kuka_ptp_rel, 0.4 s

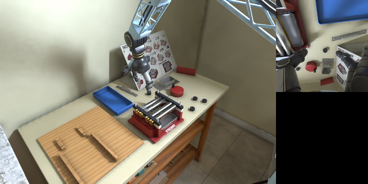R joints -12 53 -26 91 19 41 0, 788 -117 125, -1 -15 -99, 94 -33 4, 93, tips 0 -60 175, 30 125 156, 0 57 178, -30 123 159. Torso joints 647. Base. Camera 275 586 697, 50 -64 -59, -80 -60 -3

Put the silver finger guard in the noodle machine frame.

PTP_REL {A1 3.70, A2 5.97, A3 3.14, A4 -13.29, A5 -4.75, A6 6.11, A7 -9.72}
GRIP(94.1)
